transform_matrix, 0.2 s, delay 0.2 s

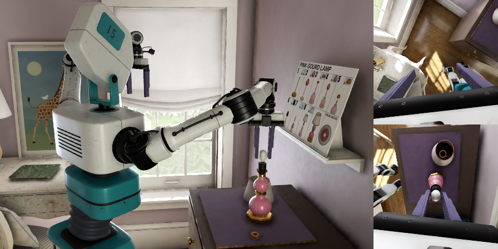R 523 -351 1123, 0 0 -100, 66 -75 0, 36. L 438 313 1296, 0 0 -100, 0 -100 0, 128. Base. Camera -514 -1009 1544, 67 70 -25, 72 -70 0
right matrix: 0.750 0.662 -0.004 0.523 0.662 -0.750 -0.002 -0.351 -0.005 -0.001 -1.000 1.123; gripper: 0.036
left matrix: 1.000 -0.001 -0.001 0.438 -0.001 -1.000 0.000 0.313 -0.001 0.000 -1.000 1.296; gripper: 0.128
base: 0.000 0.000 0.000

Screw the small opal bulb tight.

right matrix: 0.246 0.969 -0.002 0.523 0.969 -0.246 -0.004 -0.351 -0.005 -0.001 -1.000 1.125
left matrix: 1.000 0.000 -0.001 0.438 0.000 -1.000 0.000 0.314 -0.001 0.000 -1.000 1.296
